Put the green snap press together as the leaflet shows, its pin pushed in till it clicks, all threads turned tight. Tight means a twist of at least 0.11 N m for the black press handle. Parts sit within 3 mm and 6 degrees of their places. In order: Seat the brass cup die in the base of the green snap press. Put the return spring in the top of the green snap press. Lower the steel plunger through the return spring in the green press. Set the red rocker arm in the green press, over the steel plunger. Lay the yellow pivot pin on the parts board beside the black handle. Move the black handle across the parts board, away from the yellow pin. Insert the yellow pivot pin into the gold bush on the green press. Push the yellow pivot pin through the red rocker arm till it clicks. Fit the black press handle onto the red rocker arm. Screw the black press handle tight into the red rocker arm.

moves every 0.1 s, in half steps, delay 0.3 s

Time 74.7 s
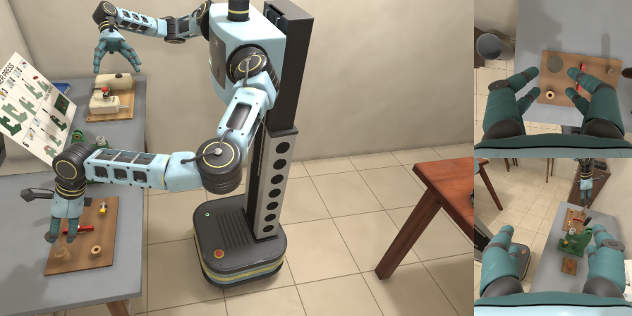C541 R406618496533546417411485457112t519434631i519566631m481566631r481434631e440621590 L399665367462592488469499595040t518528631i519471631m481471631r481529631e496609368

L501498503
hold
L501496503
L501498503
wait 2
L502498501
L498504499
L492514499
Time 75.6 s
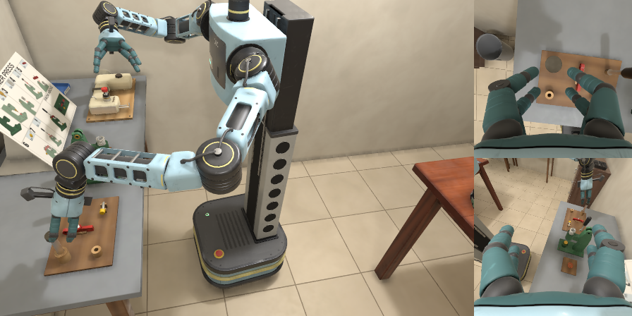C541 R406618496533546417411485457112t519434631i519566631m481566631r481434631e440621590 L398664367462592488469499595040t518528631i519471631m481471631r481529631e496610368

L487524500500502500500
L487528500
L490524498t500489501i500512500m500512500r500488500
L494518498
L498510499t500488500i500512500m500512500r500488500
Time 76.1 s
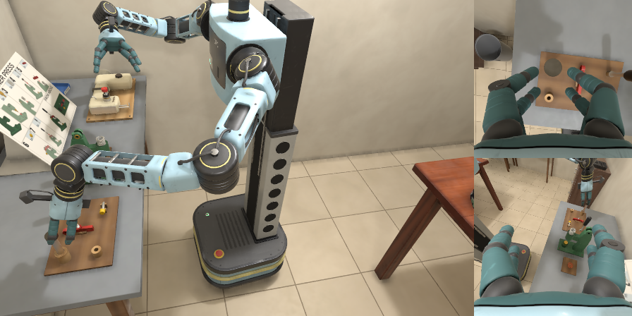C541 R406618496533546417411485457112t519434631i519566631m481566631r481434631e440621590 L397667367462592489469499595040t518528631i519471631m481471631r481529631e494610369

Lt500497499i500505499m500505499r500496499
Lt500491495i500516493m500513494r500487494
Lt500484492i500528486m500523488r500477488
Lt500480491i500531484m500524486r500475486
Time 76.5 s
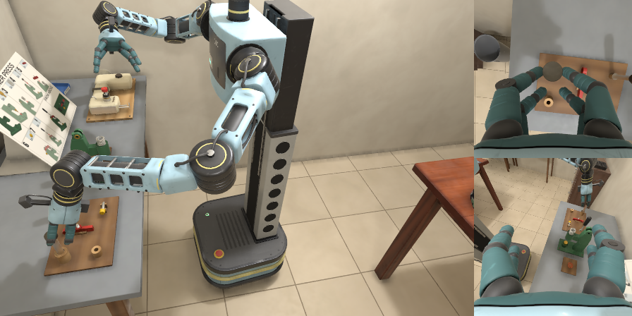C541 R406618496533546417411485457112t519434631i519566631m481566631r481434631e440621590 L395670367462592489470499595024t518519632i519479632m481483631r481517631e493612370

Lt500478491i500531484m500518490r500482490
L502484501m500516491r500484491
L502456501
L499420502
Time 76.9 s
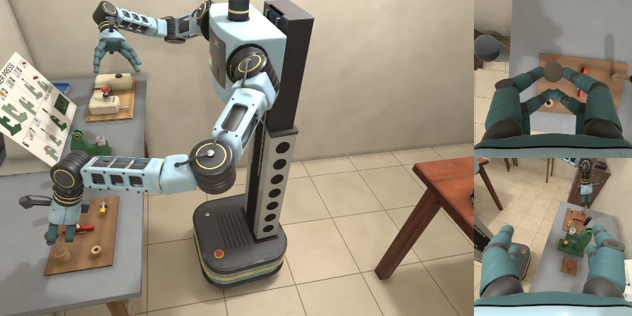C541 R406618496533546417411485457112t519434631i519566631m481566631r481434631e440621590 L395671367462592488470500595021t518519630i519481630m481495626r481506626e493612370

L500388504500504500500
L496368509500508500500
L492360516500510500500
L487360523500512500500
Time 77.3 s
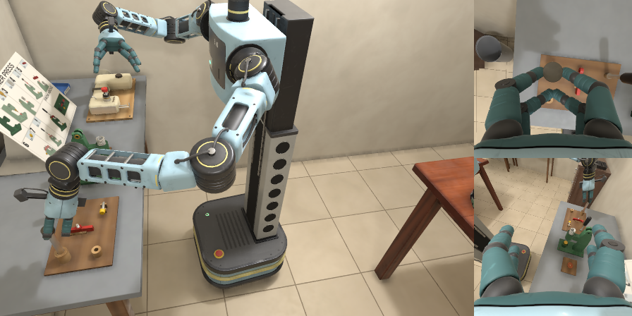C541 R406618496533546417411485456112t519434631i519566631m481566631r481434631e440621590 L395662367462592489470499595021t518519630i519481631m481495626r481505626e493610370

L485362529500512500500
L483364534500514500500
L481364540499514502500
L482366547500514500500
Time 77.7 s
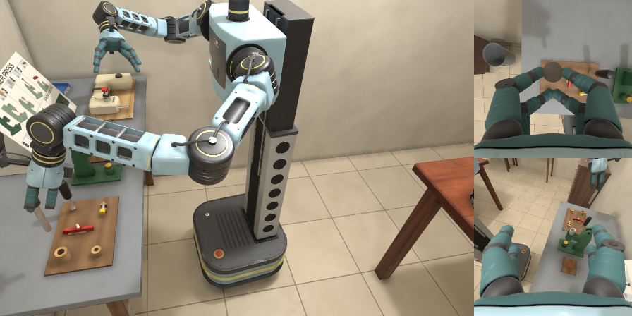C541 R406618496533546417411485456112t519434631i519566631m481566631r481434631e440621590 L393639369462592491476500597021t518519630i519481631m481495626r481505626e491603369

L481368551500512500500
L481372555500512500500
L481374561499512502500
L485380569497514501500
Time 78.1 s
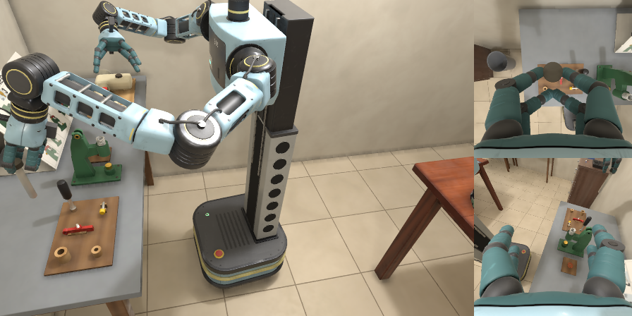C541 R406618496533546417411485456112t519434631i519566631m481566631r481434631e440621590 L390616376461592494484500599021t518519630i519481631m481495626r481505626e483595372

L486384578499514502500
L488394589500514500500
L492404600500512500500
L498428613500512500500
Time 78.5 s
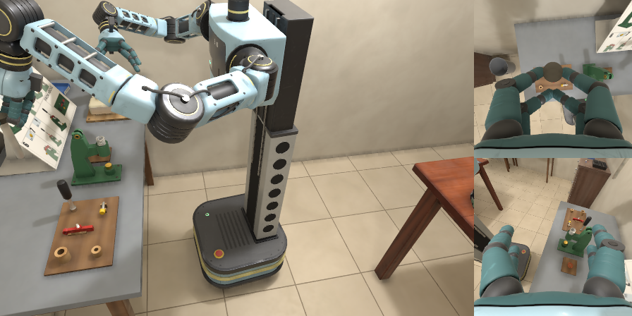C541 R406618496533546417411485456112t519434631i519566631m481566631r481434631e440621590 L386594387461592497492500600021t518519630i519481631m481495626r481505626e474585378

L507456624499512502500e479464539
L517492626499514502500e488482521
L525528621500514500500
L533560611502514501500
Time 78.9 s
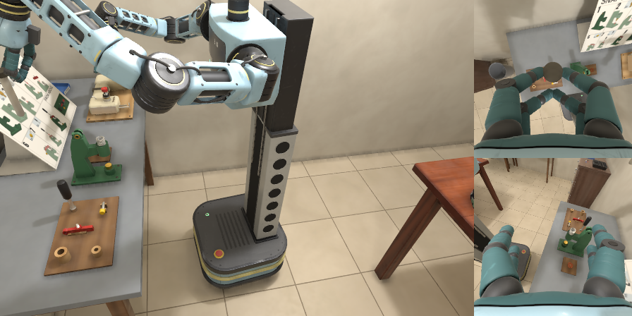C541 R406618496533546417411485456112t519434631i519566631m481566631r481434631e440621590 L384579405461592500499500600021t518519630i519481631m481495626r481505626e466575389

L536584599502512501500
L539600585502514501500
L540610575503514499500t500480492i500532484
L542616565503514499500
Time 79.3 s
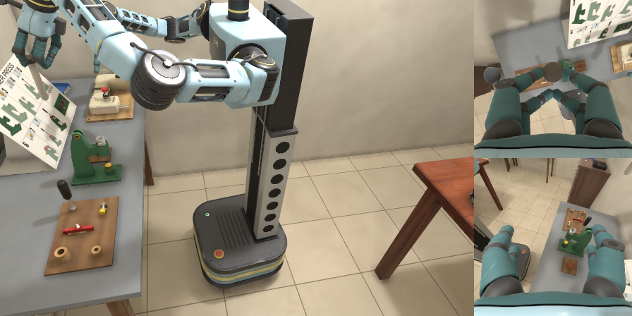C541 R406618496533546417411485456112t519434631i519566631m481566631r481434631e440621590 L388584426460592502507501600021t518519630i519481631m481495626r481505626e465574391

L542620559501514498500
L541622550501512498500
L540622543503512499500
L533610532503510499500
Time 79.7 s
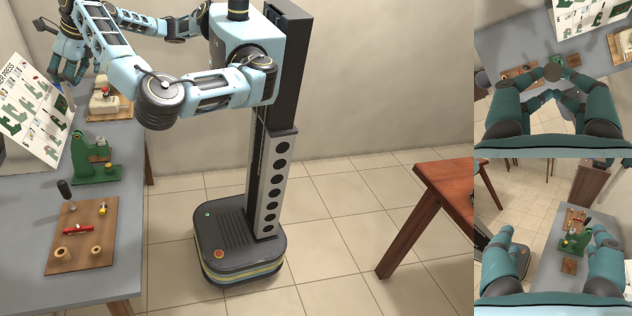C541 R406618496533546417411485456112t519434631i519566631m481566631r481434631e440621590 L395603440460592505515501599021t518519630i519481631m481495626r481505626e465584388

L525590520502508501500
L515560510500506500500
L509532504
hold
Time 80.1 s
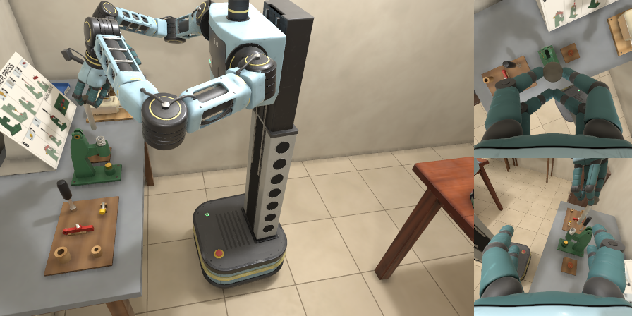C541 R406618496533546417411485456112t519434631i519566631m481566631r481434631e440621590 L400624447461592508522500598021t518519630i519481631m481495626r481505626e467594385

hold
hold
L503496499
hold
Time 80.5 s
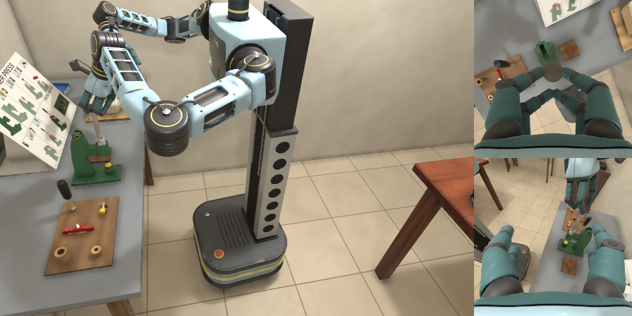C541 R406618496533546417411485457112t519434631i519566631m481566631r481434631e440621590 L402630448462592509524500597021t518519630i519481631m481495626r481505626e468598384

L503496499
L503496497
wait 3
L503502499502500501500
L503510499
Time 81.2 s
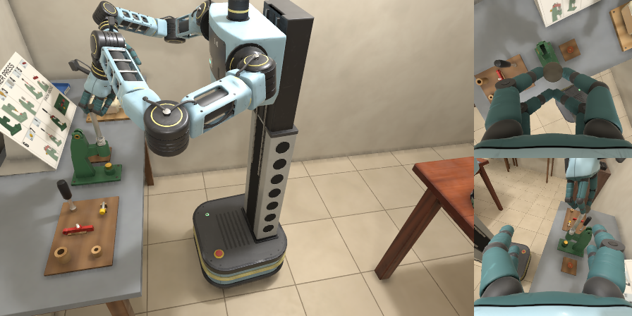C541 R406618496533546417411485457112t519434631i519566631m481566631r481434631e440621590 L402630448462592509524500597021t518519630i519481631m481495626r481505626e468598384

L503518499
L503524499501500503500
L503528499
L504530500
L504530500
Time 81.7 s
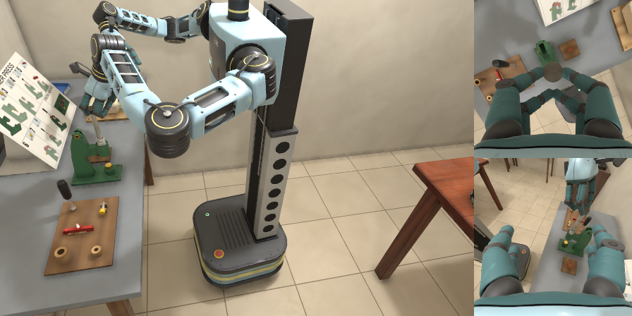C541 R406618496533546417411485457112t519434631i519566631m481566631r481434631e440621590 L402632448462592510524500597021t518519630i519481631m481495626r481505626e468599383

L504530500
L503532499
L503538499
L503546499
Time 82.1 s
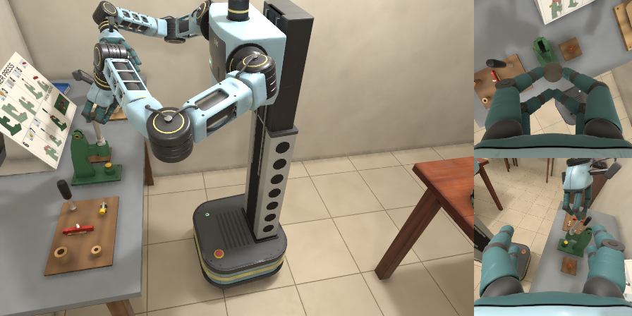C541 R406618496533546417411485457112t519434631i519566631m481566631r481434631e440621590 L402638448461592510524499597021t518519630i519481631m481495626r481505626e469602383

L503554499i500532483
L503554499
L503548499
L504540500
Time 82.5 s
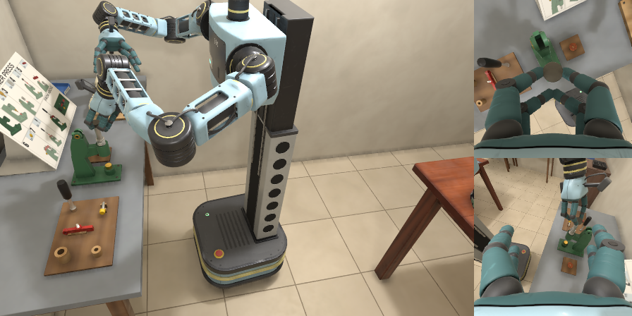C541 R406618496533546417411485457112t519434631i519566631m481566631r481434631e440621590 L402645448461592510524500597021t518519630i519481631m481495626r481505626e470605383

L504530500
L503520499
L503512499
hold
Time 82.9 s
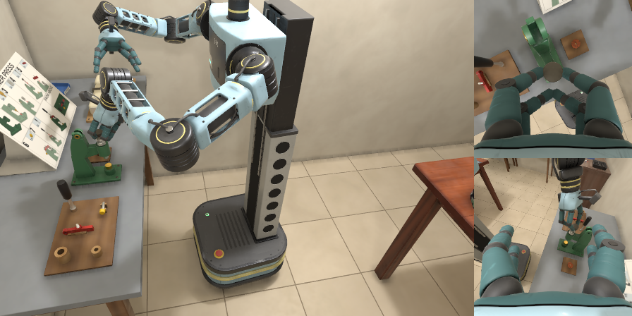C541 R406618496533546417411485457112t519434631i519566631m481566631r481434631e440621590 L402654448461592510524499597021t518519630i519481631m481495626r481505626e471608383

hold
hold
Lt500485495i500526489m500512494r500488494
L503496499t500495499i500509497m500504498r500496498
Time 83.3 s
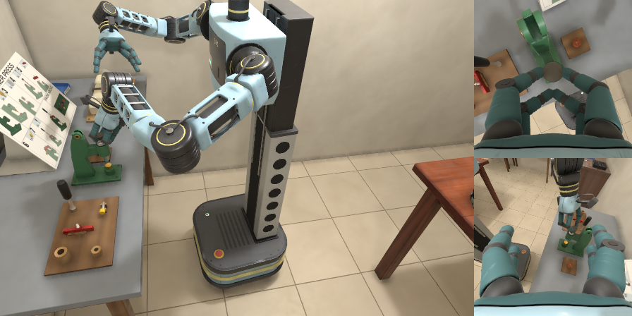C541 R406618496533546417411485457112t519434631i519566631m481566631r481434631e440621590 L402656448461592510524499597021t518519630i519481631m481495626r481505626e472610383

Lt500501500i500499500m500499500r500501500
Lt500503500i500497500m500497500r500503500
Lt500504500i500495500m500495500r500505500
Lt500507500i500493500m500487503r500513503
Lt500505500i500496500m500485504r500515504
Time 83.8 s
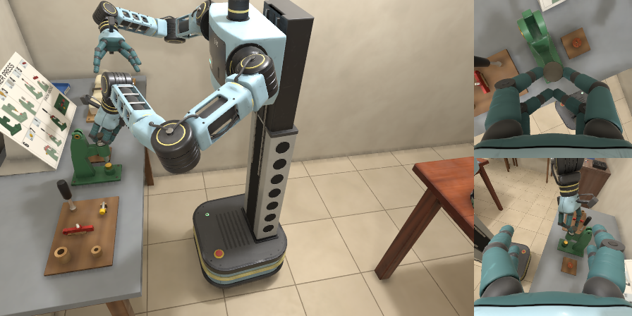C541 R406618496533546417411485457112t519434631i519566631m481566631r481434631e440621590 L402656448461592510524499597025t518521631i519479631m481493627r481507626e472610383

Lt500502500m500487503r500513503
Lm500491502r500508502
Lr500505501
L504500500m500497501r500503501
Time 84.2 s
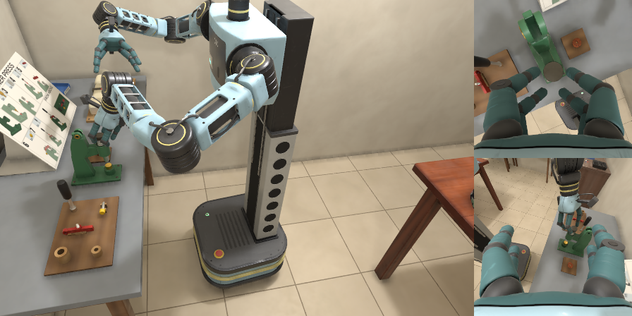C541 R406618496533546417411485457112t519434631i519566631m481566631r481434631e440621590 L402656448461591510524500597037t518527631i519474631m481481629r481519629e472610383

hold
hold
L502500501m500499500
hold
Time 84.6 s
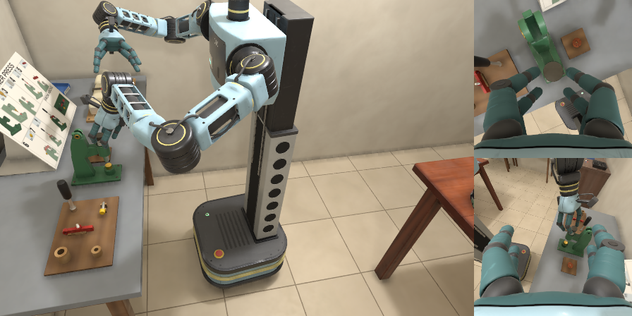C541 R406618496533546417411485457112t519434631i519566631m481566631r481434631e440621590 L402656448461591510524500597036t518527631i519474631m481475631r481526631e472610383

hold
L512476496500498500500t500502500i500497500m500497500r500503500
L522452487500496500500
L531440458500490500500i500498500
L531446428501486503500t500496500i500505500m500505500r500495500
L523474398501482503500i500505500m500505500r500495500
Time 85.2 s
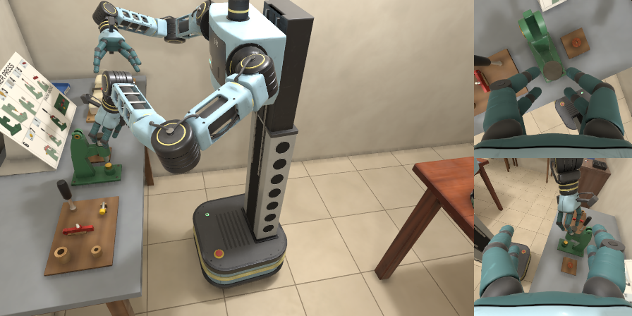C541 R406618496533546417411485457112t519434631i519566631m481566631r481434631e440621590 L402655448461591510524499597037t518527631i519473631m481473631r481526631e472609383

L515504380499478504500t500496500i500505500m500505500
L507536374499478504500t500496500i500505500m500505500r500495500
L501552377499476504500t500496500i500505500m500505500
L497566382499476504500t500496500r500496500
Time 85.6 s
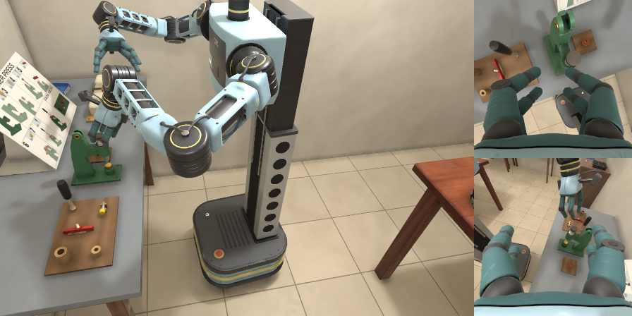C541 R406618496533546417411485457112t519434631i519566631m481566631r481434631e440621590 L407647435459591507515499599033t518525631i519475631m481475631r481524631e479605376

L495576387499478504500t500495499i500508498m500508498r500492498
L493584393499478504500t500499500i500501500m500501500r500499500
L493590399499478504500t500493498i500511497m500511497r500489497
L490594407499478504500t500501501i500498501m500498501r500502501
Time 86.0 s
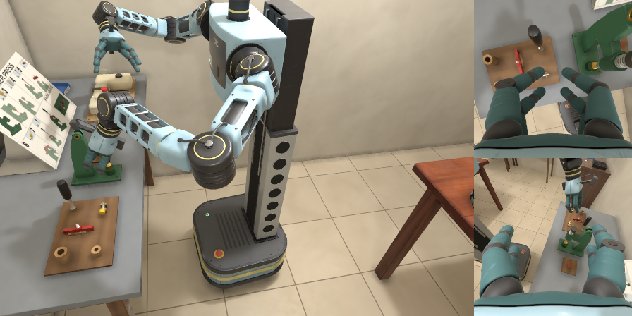C541 R406618496533546417411485457112t519434631i519566631m481566631r481434631e440621590 L406656413456590501501500600023t518520631i519480631m481480631r481520631e492606369

L488594419499478504500
L486582441499482504500
L486566463499488504500
L490540481
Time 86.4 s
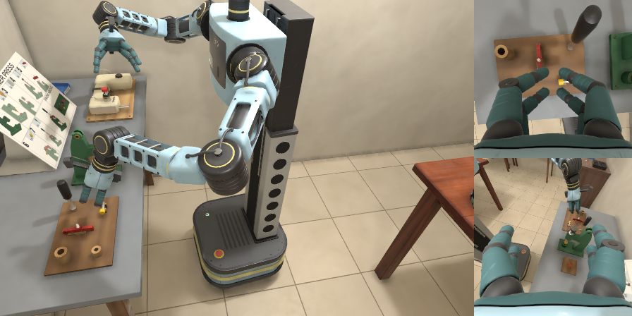C541 R406618496533546417411485457112t519434631i519566631m481566631r481434631e440621590 L404672395455589495488500599015t518517630i519485630m481485630r481515630e498609368

hold
hold
hold
hold
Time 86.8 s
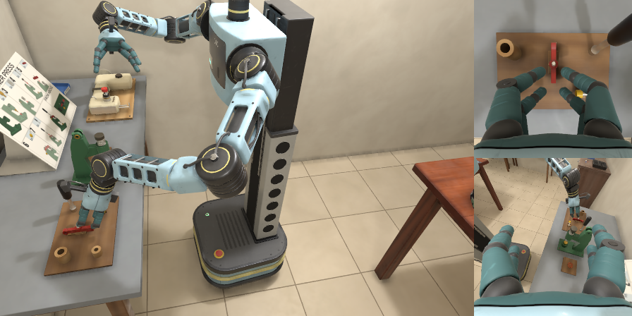C541 R406618496533546417411485457112t519434631i519566631m481566631r481434631e440621590 L402683388454589491481500598021t518519631i519482631m481482631r481519631e497614369

hold
L501498503
L499498502
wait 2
L502498501
hold
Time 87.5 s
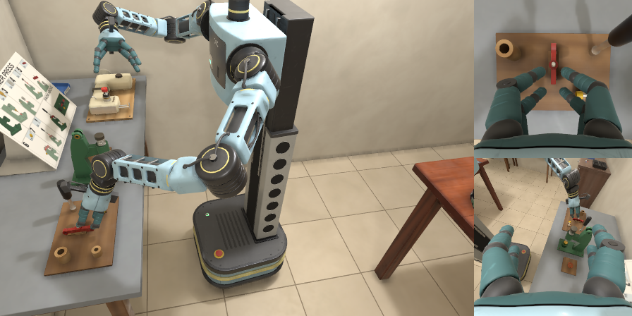C541 R406618496533546417411485457112t519434631i519566631m481566631r481434631e440621590 L401683389454588491481500598021t518519631i519482631m481481631r481519631e497614370

hold
L496510500
L487522500
L484530498
L484530498t500495500i500505500m500505500r500495500
L489522500
L494516500t500495500i500505500m500505500r500495500
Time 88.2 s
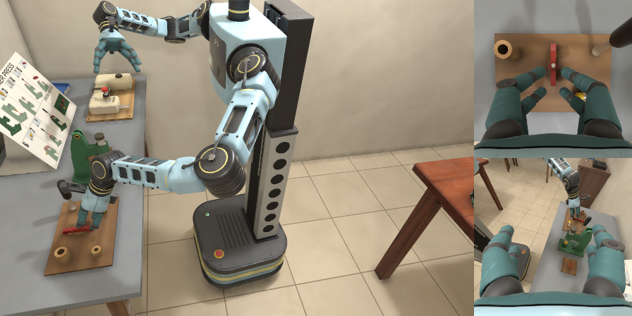C541 R406618496533546417411485457112t519434631i519566631m481566631r481434631e440621590 L400685389454588491481500598021t518519631i519481631m481481631r481519631e496615370

Lt500495500i500505500m500505500r500495500
Lt500495500i500505500m500505500r500495500
Lt500495500i500505500m500505500r500495500
Lt500495500i500505500m500499500r500500499
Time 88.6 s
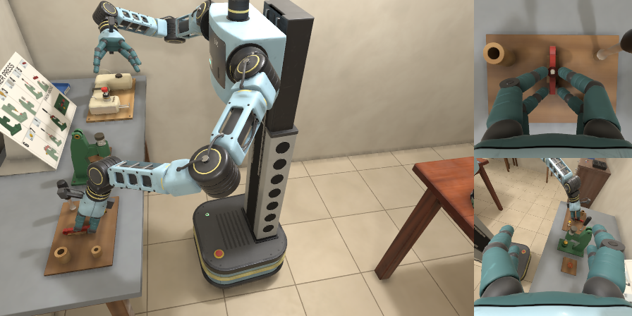C541 R406618496533546417411485457112t519434631i519566631m481566631r481434631e440621590 L398689388454588491481500598012t518514631i519486631m481486631r481514631e493617372

Lt500496498i500507497m500507497r500493497
Lt500488494i500518490m500520490r500481491
Lt500482489i500528482m500530482r500472483
Lt500481489i500530481m500531481r500470482
L503500499
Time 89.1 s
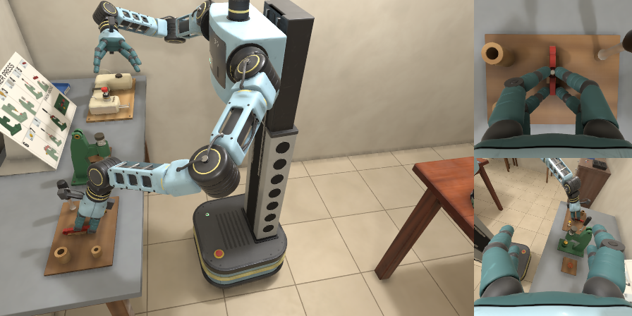C541 R406618496533546417411485457112t519434631i519566631m481566631r481434631e440621590 L398690388454588491481500598003t518509631i519490632m481489631r481511631e493617372

hold
hold
L502476501
L503448503
L500414511502498501500e506462483
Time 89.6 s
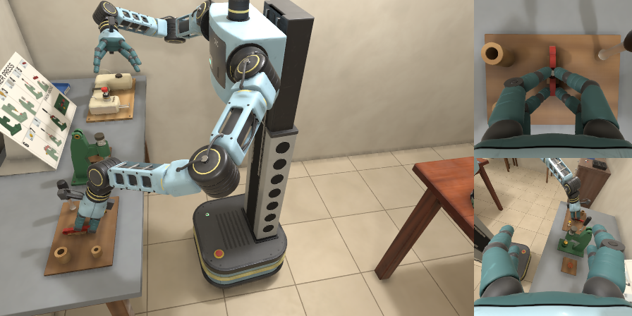C541 R406618496533546417411485457112t519434631i519566631m481566631r481434631e440621590 L397690388454588491481500598001t518508630i519491631m481490631r481510630e493617372

L501390520504498501500e504456482
L500380534506500502500e499458487
L500378547e492464493
L499384559504500501500e483474500
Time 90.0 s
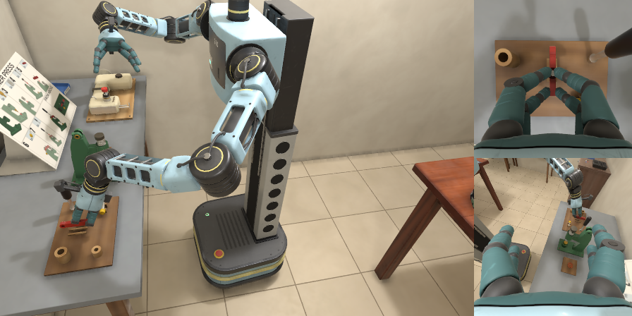C541 R406618496533546417411485456112t519434631i519566631m481566631r481434631e440621590 L398680389454588491480499598001t518508630i519491631m481490631r481510630e494614371

L497388570506500500500e473474505
L498396580e464480510
L497400588506500500500e456482515
L498408596e447480521
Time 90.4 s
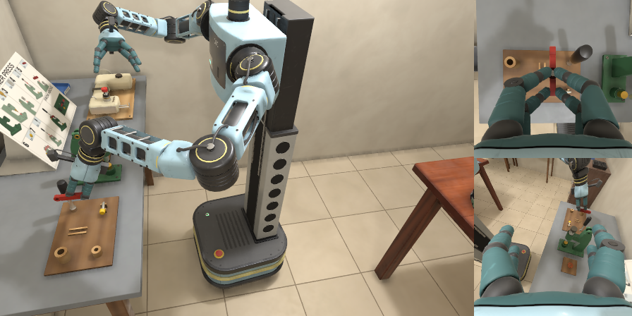C541 R406618496533546417411485456112t519434631i519566631m481566631r481434631e440621590 L397660397453588494480497598001t518508630i519491631m481490631r481510630e493608369

L498416602506500502500
L498426608
L496434612506500502500
L498450619
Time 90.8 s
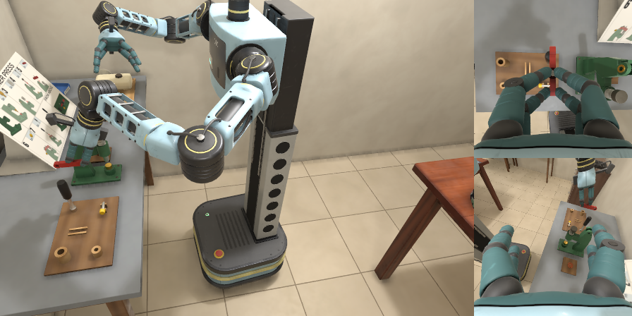C541 R406618496533546417411485456112t519434631i519566631m481566631r481434631e440621590 L397643413453588496480493598001t518508630i519491631m481490631r481510630e487604371

L497466621506500502500
L499496611
L499524594506500502500
L501546560
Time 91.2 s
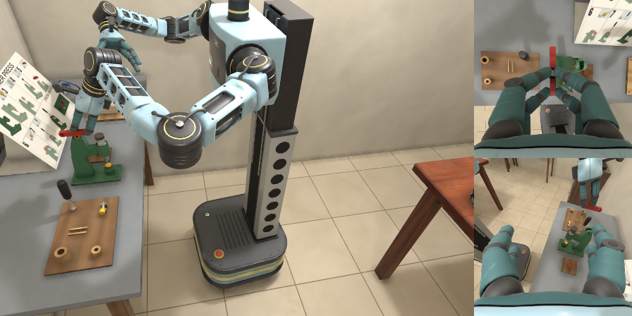C541 R406618496533546417411485456112t519434631i519566631m481566631r481434631e440621590 L396633433452588499480491598001t518508630i519491631m481490631r481510630e475601378

L501550530
L503536510502502501500
hold
hold
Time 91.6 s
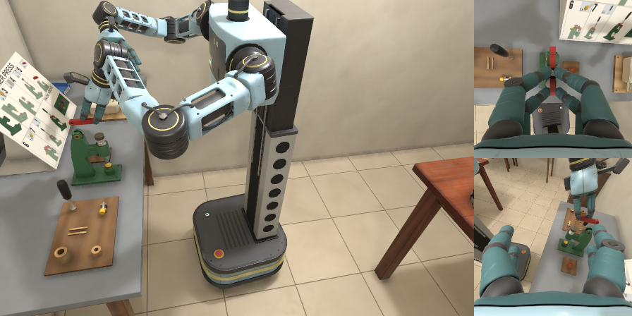C541 R406618496533546417411485457112t519434631i519566631m481566631r481434631e440621590 L395637448452588501480488597001t518508630i519491631m481490631r481510630e466603386

hold
hold
hold
hold
L503498497
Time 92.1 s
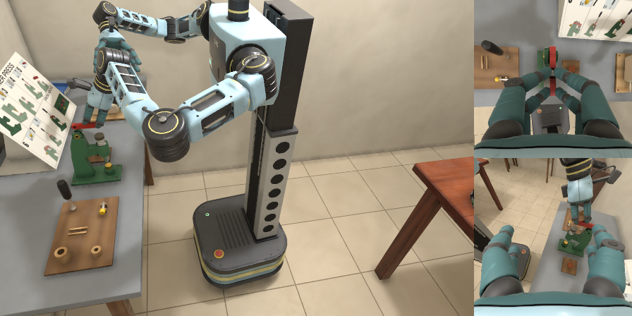C541 R406618496533546417411485457112t519434631i519566631m481566631r481434631e440621590 L395641449452588501481488597001t518508630i519491631m481490631r481510630e467605387

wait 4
L503502499503500499500
L503508499503502499500
L503510497503502499500
L503510497
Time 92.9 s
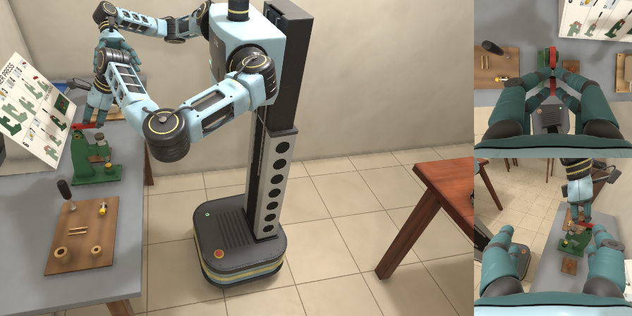C541 R406618496533546417411485457112t519434631i519566631m481566631r481434631e440621590 L395641448452588502481488597001t518508630i519491631m481490631r481510630e467605386

L503506497
L504502495
L504500495496500499500
L504500500488500498500
